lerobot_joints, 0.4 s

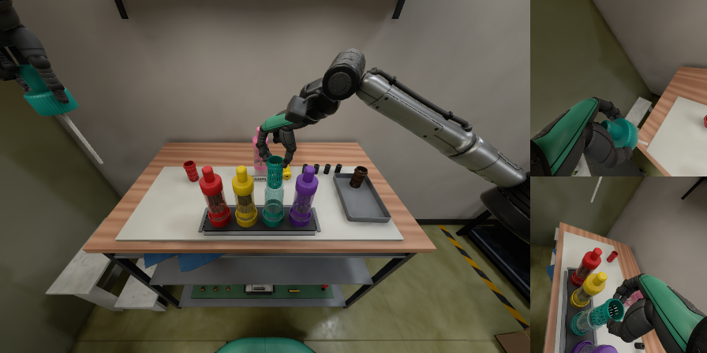R joints 80 39 -60 110 76 -77 14, 467 -25 265, 1 0 -100, 62 79 1, 35, tips 15 21 124, 24 71 125, 6 72 125, -10 42 56, -22 42 51. L joints 154 59 -126 98 82 -107 88, 463 398 419, 0 -1 -100, -41 -91 1, 50, tips 15 -14 124, 24 -78 125, 7 -80 125, -10 -43 56, -22 -42 51. Torso joints 299. Base. Head 0 38. Camera 118 0 521, 75 0 -67, 0 -100 0
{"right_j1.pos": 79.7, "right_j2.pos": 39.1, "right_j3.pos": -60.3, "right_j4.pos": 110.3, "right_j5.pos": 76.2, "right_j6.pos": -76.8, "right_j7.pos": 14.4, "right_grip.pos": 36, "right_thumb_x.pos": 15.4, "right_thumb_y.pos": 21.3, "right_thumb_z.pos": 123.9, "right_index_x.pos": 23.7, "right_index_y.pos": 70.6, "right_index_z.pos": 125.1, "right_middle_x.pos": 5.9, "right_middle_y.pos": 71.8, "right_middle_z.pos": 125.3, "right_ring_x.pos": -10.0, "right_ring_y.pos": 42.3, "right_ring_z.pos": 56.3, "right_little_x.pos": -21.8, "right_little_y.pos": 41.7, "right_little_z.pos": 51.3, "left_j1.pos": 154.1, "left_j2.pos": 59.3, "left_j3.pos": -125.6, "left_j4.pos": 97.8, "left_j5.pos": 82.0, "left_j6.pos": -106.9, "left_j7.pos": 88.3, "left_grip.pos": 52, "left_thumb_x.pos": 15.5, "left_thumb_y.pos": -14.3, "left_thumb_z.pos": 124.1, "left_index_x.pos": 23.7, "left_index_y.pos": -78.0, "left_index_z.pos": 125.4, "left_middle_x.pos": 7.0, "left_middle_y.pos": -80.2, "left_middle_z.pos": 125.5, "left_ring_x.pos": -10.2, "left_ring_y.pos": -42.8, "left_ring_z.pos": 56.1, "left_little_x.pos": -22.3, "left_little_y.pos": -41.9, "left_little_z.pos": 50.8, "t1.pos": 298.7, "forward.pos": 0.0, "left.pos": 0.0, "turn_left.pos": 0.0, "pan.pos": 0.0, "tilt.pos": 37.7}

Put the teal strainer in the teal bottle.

{"right_j1.pos": 77.7, "right_j2.pos": 39.9, "right_j3.pos": -62.0, "right_j4.pos": 113.0, "right_j5.pos": 70.1, "right_j6.pos": -76.0, "right_j7.pos": 22.3, "right_grip.pos": 21, "right_thumb_x.pos": 16.3, "right_thumb_y.pos": 38.1, "right_thumb_z.pos": 120.0, "right_index_x.pos": 22.7, "right_index_y.pos": 63.4, "right_index_z.pos": 123.3, "right_middle_x.pos": 6.4, "right_middle_y.pos": 62.7, "right_middle_z.pos": 122.3, "right_ring_x.pos": -10.5, "right_ring_y.pos": 41.8, "right_ring_z.pos": 56.7, "right_little_x.pos": -21.1, "right_little_y.pos": 41.0, "right_little_z.pos": 52.0, "left_j1.pos": 154.1, "left_j2.pos": 59.3, "left_j3.pos": -125.6, "left_j4.pos": 97.8, "left_j5.pos": 82.0, "left_j6.pos": -106.9, "left_j7.pos": 88.3, "left_grip.pos": 37, "left_thumb_x.pos": 18.8, "left_thumb_y.pos": -58.3, "left_thumb_z.pos": 109.1, "left_index_x.pos": 21.5, "left_index_y.pos": -57.1, "left_index_z.pos": 121.1, "left_middle_x.pos": 5.8, "left_middle_y.pos": -55.2, "left_middle_z.pos": 118.2, "left_ring_x.pos": -10.3, "left_ring_y.pos": -42.9, "left_ring_z.pos": 56.0, "left_little_x.pos": -22.0, "left_little_y.pos": -41.9, "left_little_z.pos": 50.7, "t1.pos": 298.7, "forward.pos": 0.0, "left.pos": -0.1, "turn_left.pos": 0.0, "pan.pos": 0.0, "tilt.pos": 37.7}
